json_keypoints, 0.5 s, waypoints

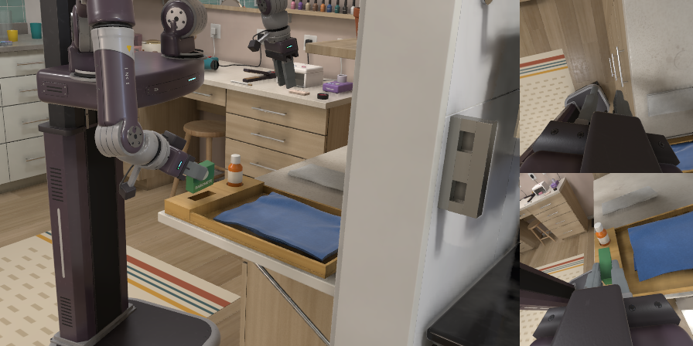R 360 -289 925, 17 86 -48, 95 -27 -15, 21. L 343 265 1018, 16 21 -97, 80 -61 0, 30. Base. Camera 915 -1285 1311, -36 87 -32, 92 39 4
{"right": {"points": [339.9, -391.8, 983.3, 341.0, -283.3, 928.2, 379.8, -294.4, 922.2]}, "left": {"points": [323.7, 240.1, 1134.1, 362.9, 249.7, 1018.3, 322.7, 280.2, 1018.3]}, "base": [0.0, 0.0, 0.000]}

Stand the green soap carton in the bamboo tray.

{"right": {"points": [339.7, -380.1, 960.0, 343.3, -269.4, 911.8, 370.9, -276.9, 905.4]}, "left": {"points": [323.8, 240.2, 1134.1, 362.9, 249.7, 1018.3, 322.8, 280.2, 1018.2]}, "base": [0.0, 0.1, 0.000]}
